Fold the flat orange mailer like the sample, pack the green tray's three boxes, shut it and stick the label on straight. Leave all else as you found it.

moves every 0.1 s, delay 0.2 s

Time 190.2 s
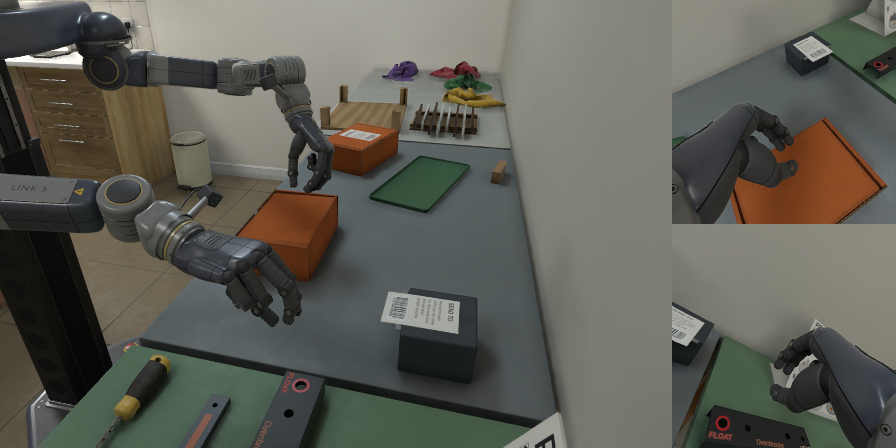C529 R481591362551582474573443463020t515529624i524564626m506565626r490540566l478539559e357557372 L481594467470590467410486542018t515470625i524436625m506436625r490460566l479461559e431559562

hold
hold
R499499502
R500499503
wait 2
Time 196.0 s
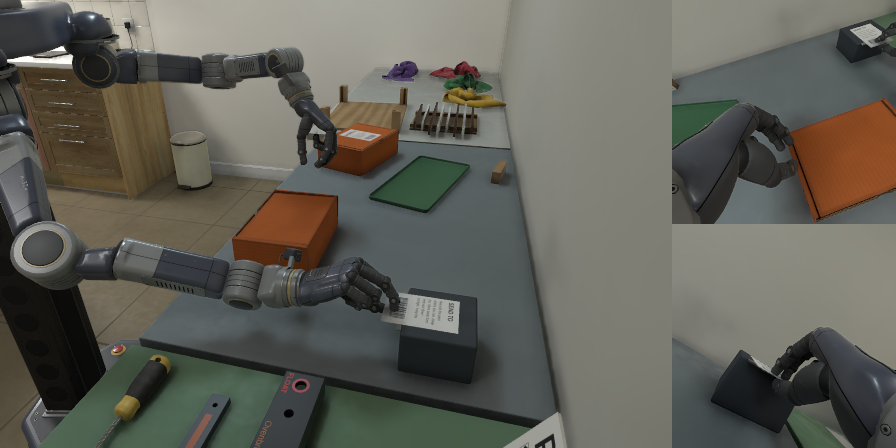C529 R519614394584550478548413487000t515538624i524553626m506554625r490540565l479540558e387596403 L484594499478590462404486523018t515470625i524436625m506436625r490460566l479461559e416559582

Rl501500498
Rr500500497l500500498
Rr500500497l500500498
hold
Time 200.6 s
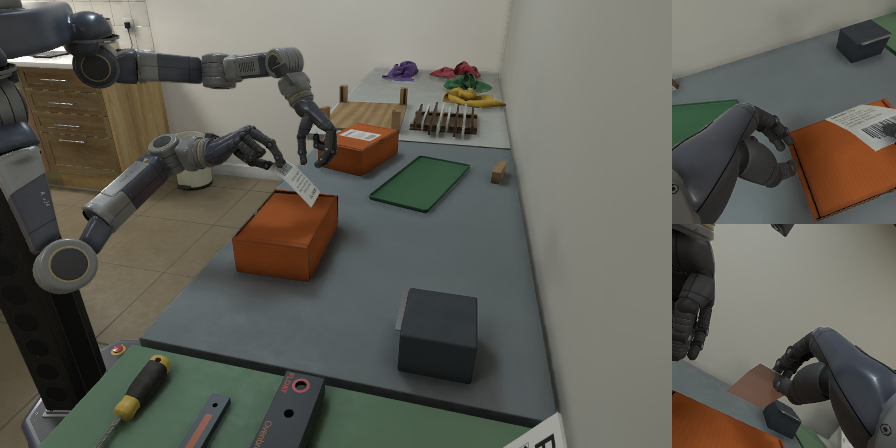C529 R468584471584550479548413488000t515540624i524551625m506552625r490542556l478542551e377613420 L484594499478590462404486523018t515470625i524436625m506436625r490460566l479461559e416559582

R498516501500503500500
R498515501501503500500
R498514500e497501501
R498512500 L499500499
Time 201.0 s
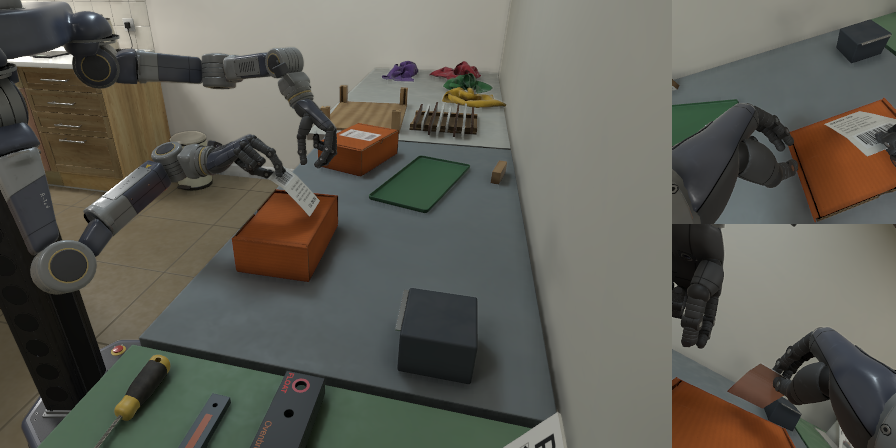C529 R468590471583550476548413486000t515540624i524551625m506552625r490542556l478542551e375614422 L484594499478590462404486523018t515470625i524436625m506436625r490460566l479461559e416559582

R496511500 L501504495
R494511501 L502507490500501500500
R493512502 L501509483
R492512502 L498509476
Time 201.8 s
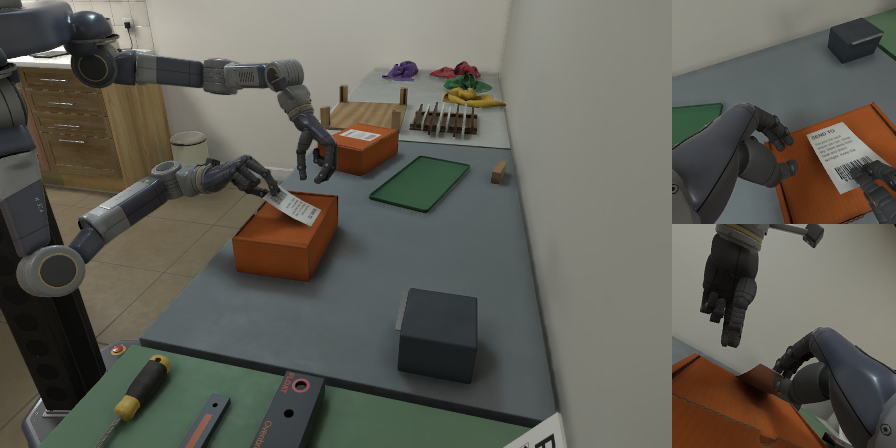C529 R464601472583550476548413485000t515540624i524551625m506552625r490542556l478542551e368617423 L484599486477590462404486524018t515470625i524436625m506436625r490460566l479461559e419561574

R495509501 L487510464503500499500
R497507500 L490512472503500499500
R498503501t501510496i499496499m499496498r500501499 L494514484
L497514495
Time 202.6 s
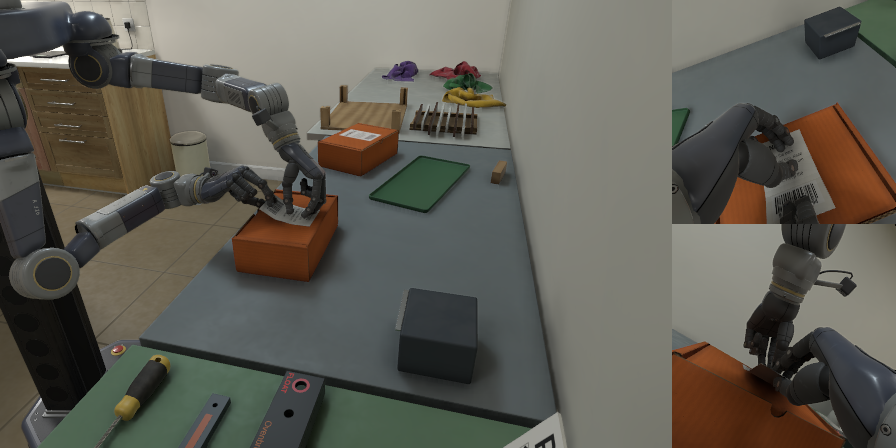C529 R462607473583550475548413485000t515540624i524551626m506552625r490543556l478542551e365618423 L478609467479592466404487524017t515470625i524436625m507438624r490460566l479461559e422563558

Lm500496503
hold
Rt501507498m500497499 Lm499494504
Rt500502499i500499499m500499499 Lm499493505
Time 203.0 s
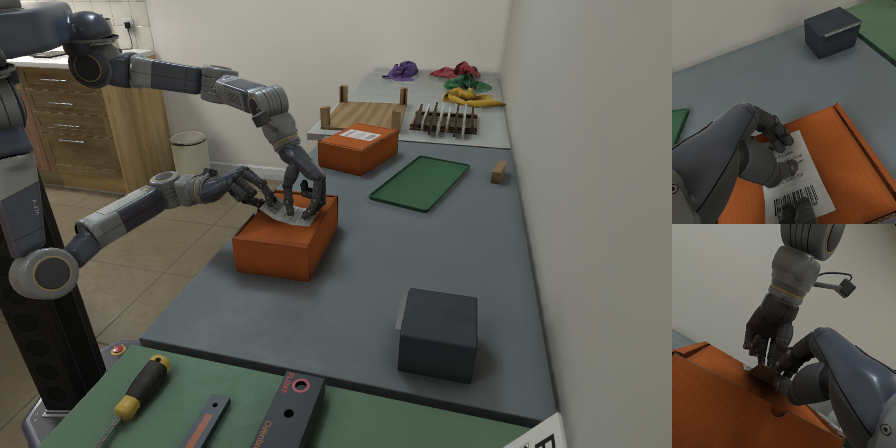C529 R462607473583550476548413485000t515540624i524551626m506552625r490543556l478542551e365618423 L478610466479592466404487524017t515470625i524436625m507440623r490460566l479461559e421563557

Rt500499500i500501500m500501500 Lm499492505
Rt500498500i500503500m500502500 Lm500492506
Rt500497500i500504500m500504500 L497507502m500491506
Rt500495500i500505500m500505500 Lm500490506
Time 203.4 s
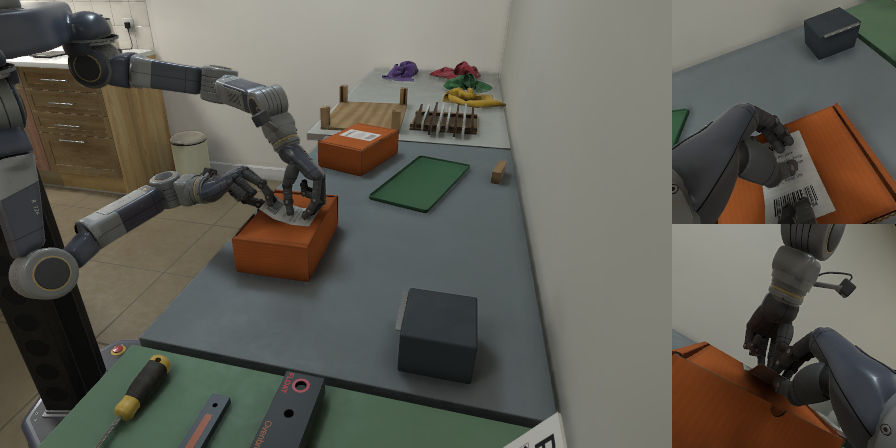C529 R461607473583550476548413485000t515539624i524552625m506553625r490543556l478542551e365618423 L478609466479592466404487524017t515470625i524436625m506440623r490460566l479461559e421563557

Rt500492500i500508500m500507500r500499504l500498503 Lm500489505
Rt500492500l501497505
Rt500493500i500504500r500498507l501497505 Lm500488505
Rt500495501r500499503l501499505 Lm500487505
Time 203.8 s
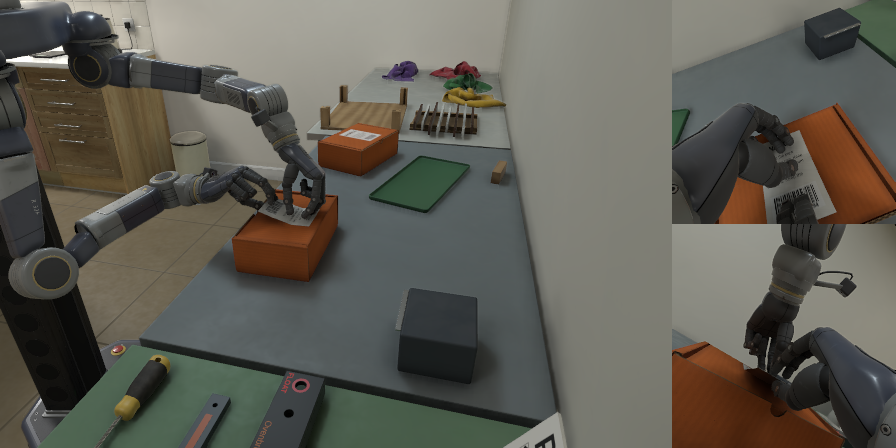C529 R462607473583550475548413485011t515533624i524559625m506559625r490542557l478541552e365618423 L478609467479592466404487524017t515470625i524436625m506440624r490460566l479461559e421563558

Rr500500502 Lm501486506
Rr500500502l500500503
Rt501500500 Lm501485506
R496500501t501502500r500500502
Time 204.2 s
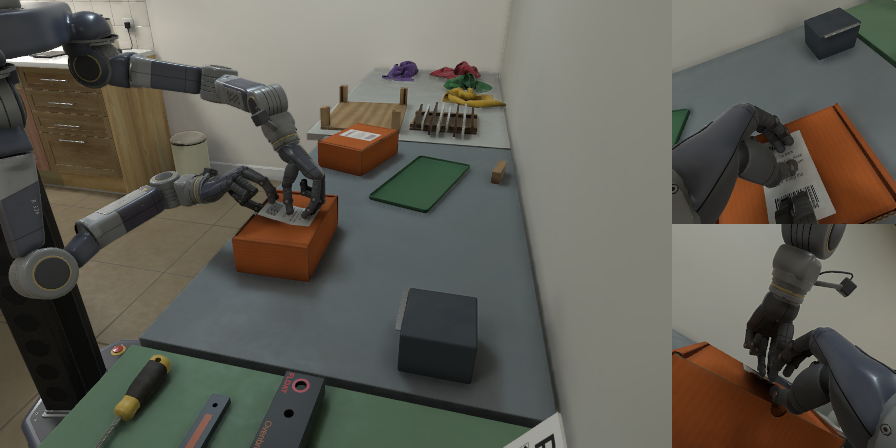C529 R462607473583550475548413485019t515527625i524561625m506561625r490541562l479539558e365618423 L478609467479592466404487524017t515470625i524436625m506439624r490460566l479461559e421563558

R492500502r500500502 Lm500484506
R489499503t500502500r500500502
R487498505t499502500 Lm500482506
R485498506 Lm500480506
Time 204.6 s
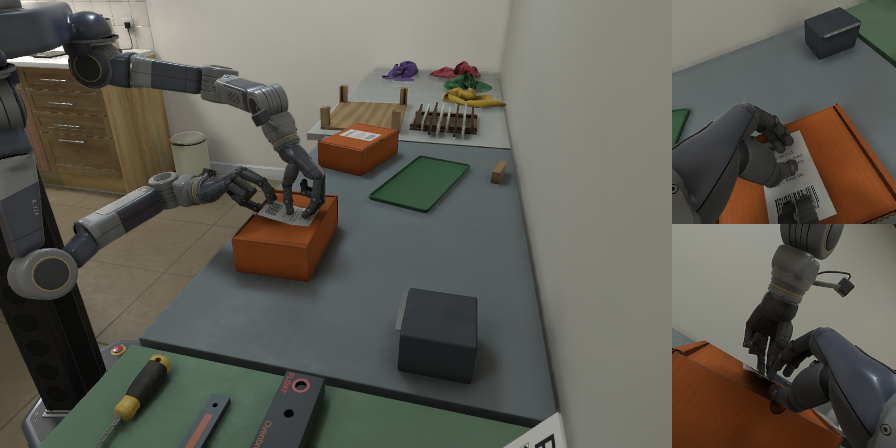C529 R460607473583550475548413485017t516529625i524561625m506561625r490541565l478539559e365618422 L478609467479592466404487524016t515470625i524436625m506441624r490460566l479461559e421563558

R486499504500500500500t499503500 Lm500479506
R492500502 Lm501479506
hold
Lm501479506
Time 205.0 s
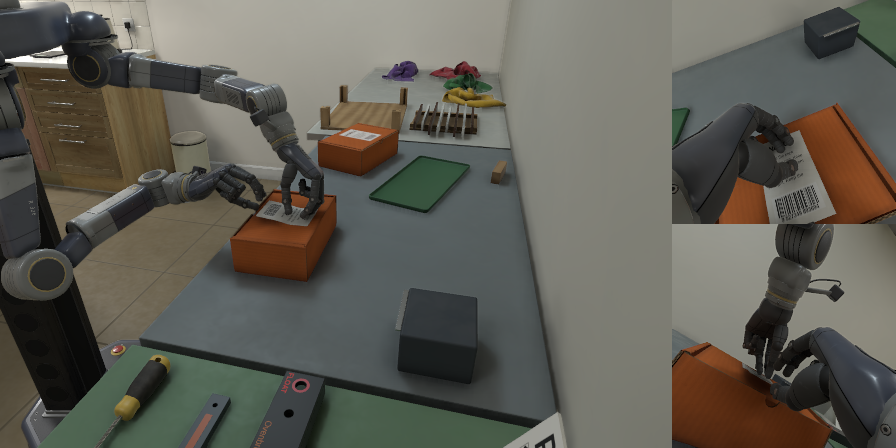C529 R454606475583550476547413485015t515531625i524561625m506561625r490541566l478539559e363618422 L477609467479592466404487524017t515470625i524436625m506439624r490460566l479461559e421563558

Lm501478506
hold
Lm501477506
R501501499 Lm500477507
Lm500476507
R501501499
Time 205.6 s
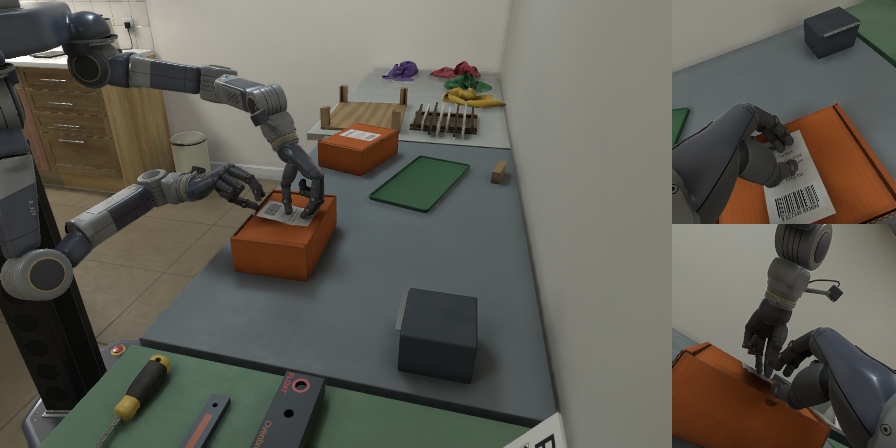C529 R454606475583550476548413485014t515532625i524561625m506561625r490541566l478539559e362618422 L477609467479592466404487524017t515470625i524436625m506439624r490460566l479461559e421563558

Lm501475507
hold
Lm501474507
R498499497 L500504501t500503500i500497500m501470506e500498501
R495498491 L499495502501500500500m500469506e501494502
R492496482 L496492503505501497500m500471504e502489501
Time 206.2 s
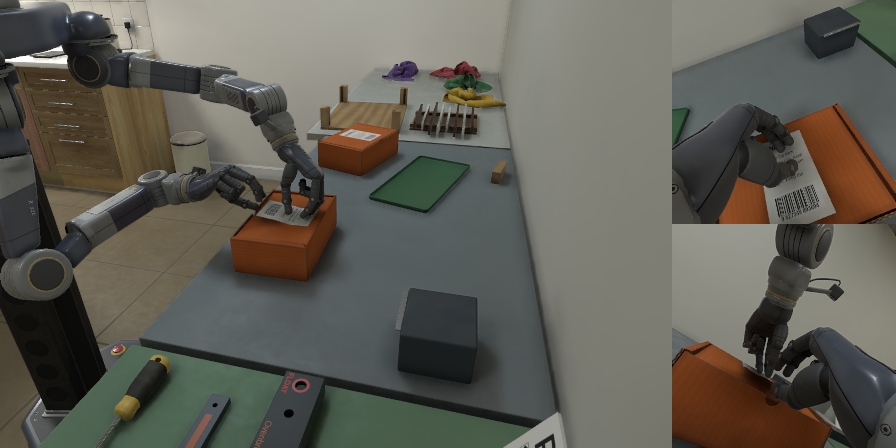C529 R454607474583550476548413485014t515532625i524561625m506561625r490541566l478539559e362618422 L477609467479592466404487524017t515470625i524436625m506439624r490460566l479461559e421563557

R490494473 L491494503512501491500m500483501
R488493468 L487495503516501487500m500499499
R486492466 L485495503517502486500m500517498
R486489465 L483497504513501490500m500522496
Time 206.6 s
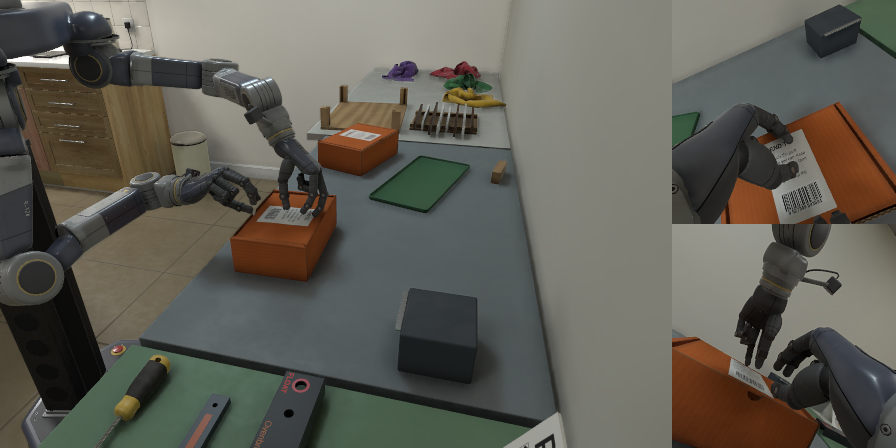C529 R451605465583550476548413485014t515532625i524561625m506561625r490541566l478539559e362612408 L476606468487597478403492523037t515472625i524434625m507408630r490460566l479461559e423556557

R487485464 L482500505m500519496
R489482464 L485504506
R490479465 L490508505
R490477466 L494511502e500503500
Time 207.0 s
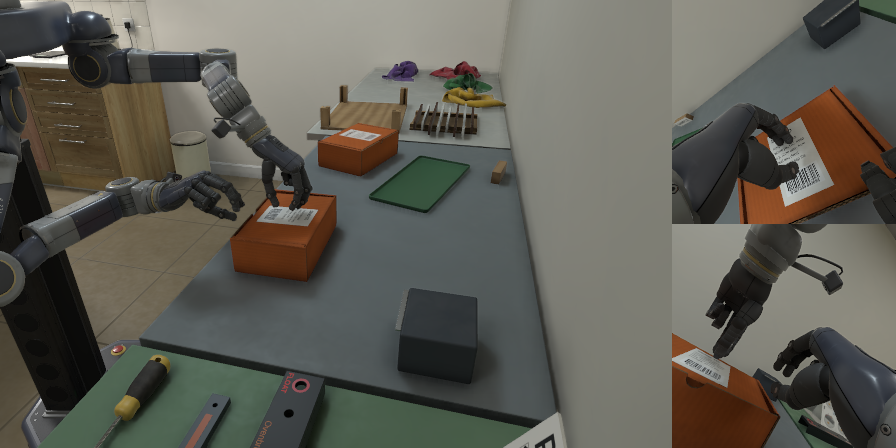C529 R446601451583550476547413485014t515532625i524561625m506561625r490541566l478539559e358603396 L470606470499600493403500524027t515473625i524434625m507429626r490460566l479461559e423553556

R490477467 L497512501
R490478470 L498510501500501499500
R492482477 L498507502500500498500
R495487484 L497506502499500498500
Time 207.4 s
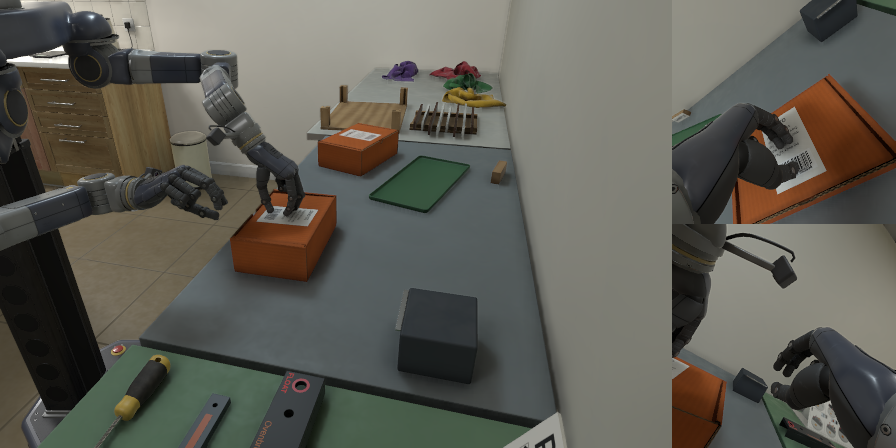C529 R443591435583550476548413485014t515532625i524561625m506561625r490541566l478539559e348588383 L467610471498600493403500524024t515473625i524434625m507433625r490460566l479461559e423554558

R497491489 L498507502499500498500t500501500m499500501
R499494494 L499507501
Lt500502500m499501501
hold
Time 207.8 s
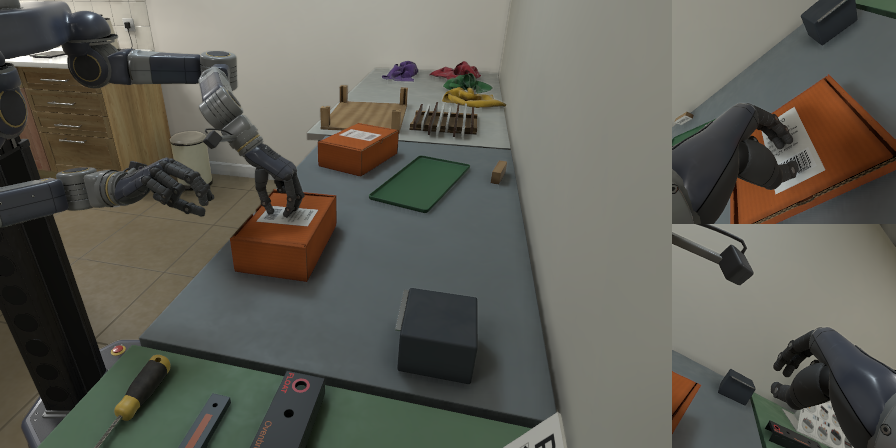C529 R440585427583550476548413485014t515532625i524561625m506561625r490541566l478539559e340579378 L467610471503600492403504524024t515472624i524433625m507433625r490460566l479461559e422555559

hold
Lm500500501
R499500501
L498504503
L498488505501500503500m501499501
L499472510501500505500e501482504
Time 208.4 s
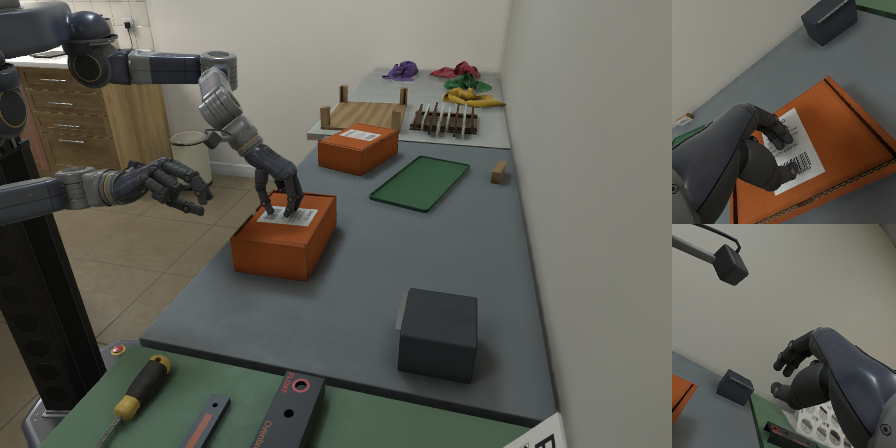C529 R440584426583550476548413485014t515532625i524561625m506561625r490541566l478539559e340578378 L467610471503600492403505524024t515473624i524433625m506434625r490460566l479461559e422555559

L499466522
L496473535
L496479543499500500500
L497481545t500499500e489494540
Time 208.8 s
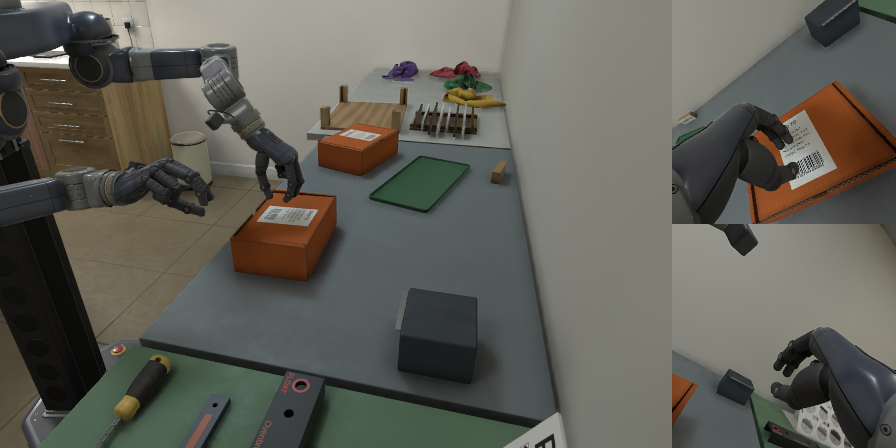C529 R440585426583550476548413485014t515532625i524561625m506561625r490541566l478539559e339578378 L467601475498600493403500525025t515473624i524433625m507433626r490460566l479461559e422550563

L497482546499500501500e486493540
L497482545e483492540
L497482545e481495538
L497482544499500501500e480496534
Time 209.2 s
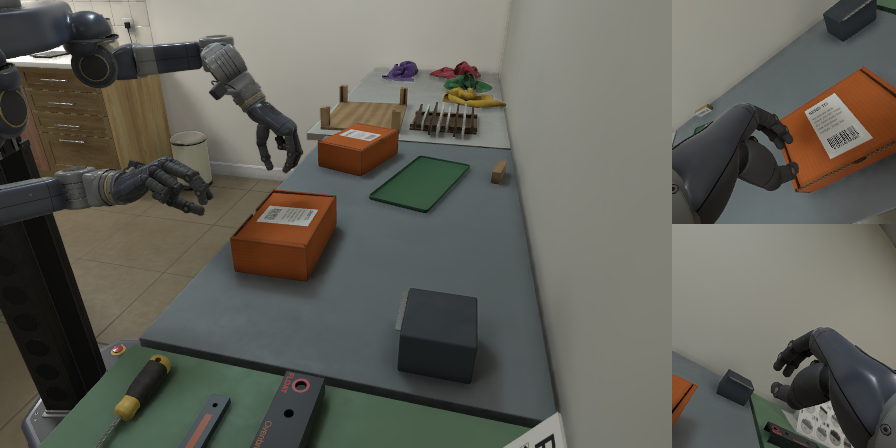C529 R440584426583550476548413485014t515532625i524561625m506561625r490541566l478539559e339578378 L466593495498600491403501524024t515473624i524433625m507433626r490460566l479461559e417547581

L497484540e480496530
L497487533
L498490524500500500500
L499493515
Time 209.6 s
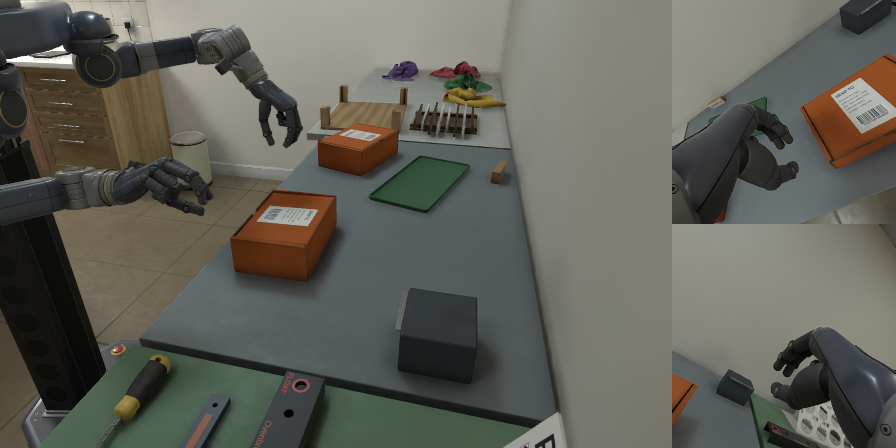C529 R440585426583550476548413485014t515532625i524561625m506561625r490541566l478539559e339578378 L464585513498599490403500524024t515472624i524433625m507433626r490460566l479461559e408544597

L499497507
hold
hold
Rt500496500i500503500m501504500 Lt500504500i500496500m499496499
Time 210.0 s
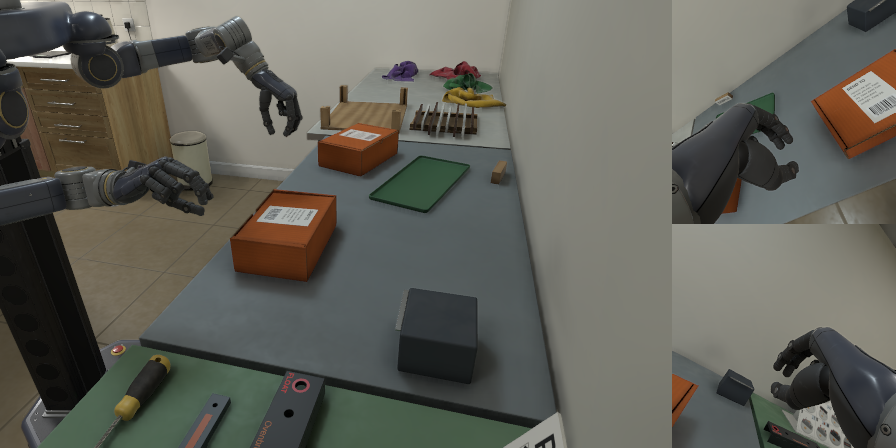C529 R440584426583550476548413485014t515532625i524561625m506561625r490541566l478539559e339578378 L464582521498599490403500524024t515472624i524433625m507433626r490460566l479461559e404545602

Rt500488500i500512500m501512500 Lt500513500i500488500m499488499
Rt500482500i500518500m500518500 Lt500513500i500487500m500487500
Rm500515500
hold
Li500499500m500499500
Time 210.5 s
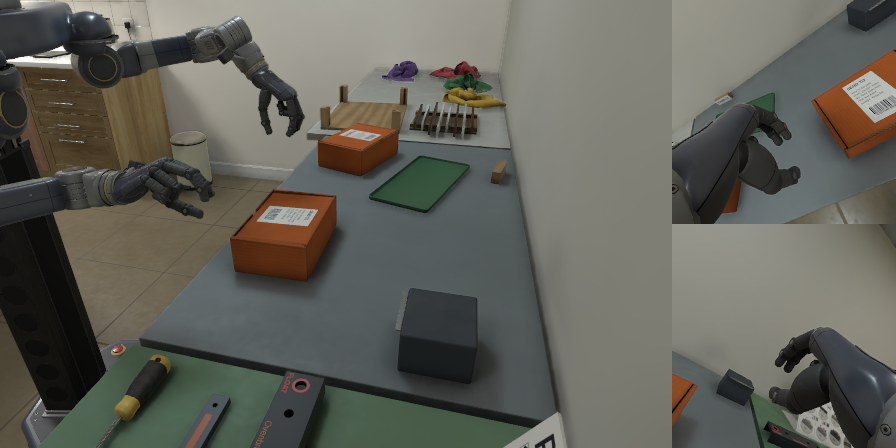C529 R440585426583550476548413485033t515523625i524571625m507571625r490541566l478539559e339578378 L464582521497599490403500524043t515482624i524424625m506424625r490460566l479461559e404545602

hold
hold
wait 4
R498498501
hold
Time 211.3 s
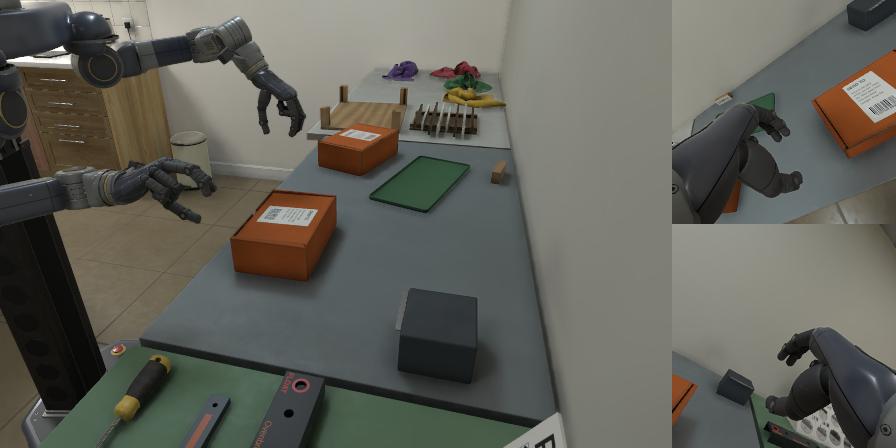C529 R440585426583550476548413485051t515514625i524580625m506580625r490541566l478539559e339578378 L464582521497599490403500524051t515486624i524420625m506420626r490460566l479461559e404544602

R498499500
hold
hold
hold
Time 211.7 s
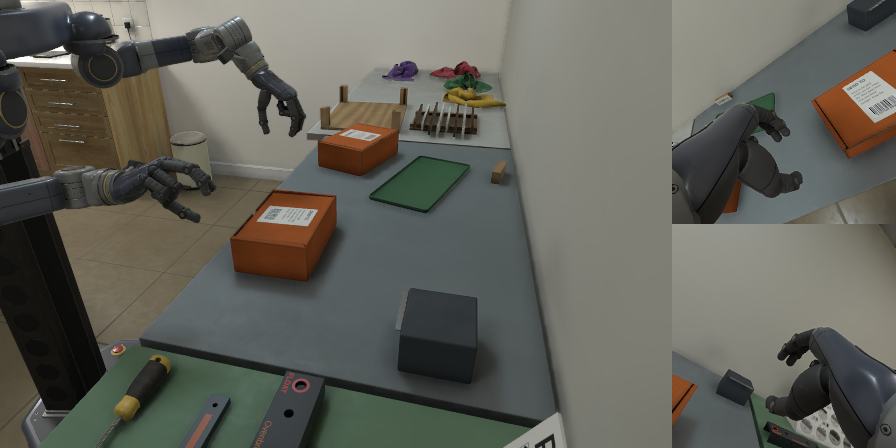C529 R440584426583550476548413485051t515514625i524580625m506580625r490541566l478539559e339578378 L464582521497599490403500524051t515486624i524420625m506420626r490460566l479461559e404545602

hold
hold
hold
hold
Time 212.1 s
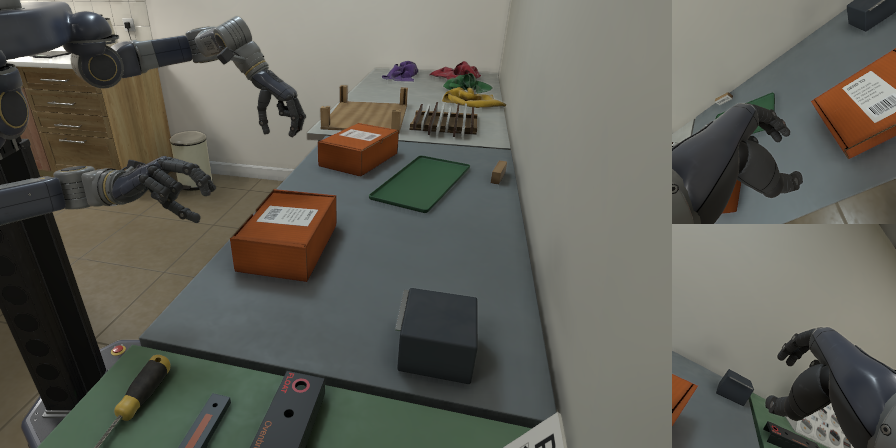C529 R440584426583550476548413485051t515514625i524580625m506580625r490541566l478539559e339578378 L464582521497599490403500524051t515486624i524420625m506420626r490460566l479461559e404545602

hold
hold
hold
hold
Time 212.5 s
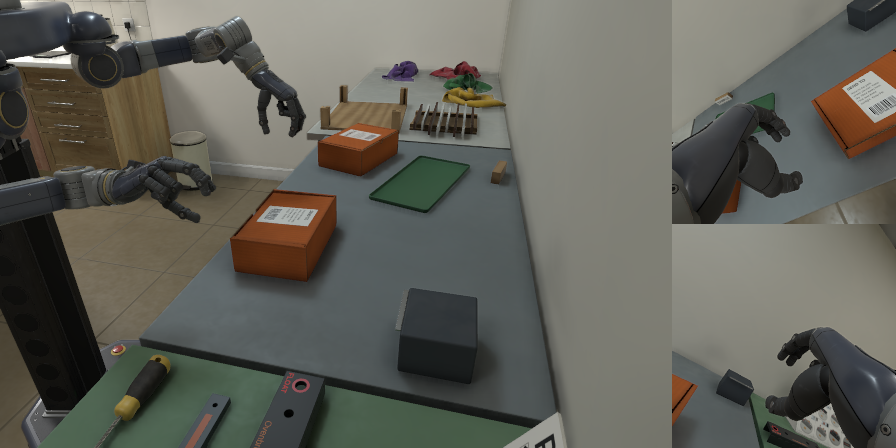C529 R440584426583550476548413485051t515514625i524580625m506580625r490541566l478539559e339578378 L464582521497599490403500524051t515486624i524420625m506420626r490460566l479461559e404545602

done
